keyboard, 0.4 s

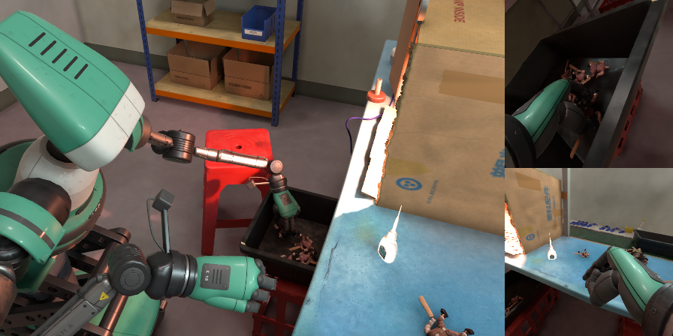R 18 576 432, 42 79 45, 90 -32 -29, 0, tips 21 44 80, 18 47 124, 6 43 75, -10 40 66, -22 38 59. L 117 1105 1041, -3 100 -2, -51 0 86, 34, tips 15 -22 124, 23 -72 125, 7 -72 125, -10 -43 56, -22 -42 51. Camera 1493, 1 63 78, 100 -1 0

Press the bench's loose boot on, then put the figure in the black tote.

L> f7 x15
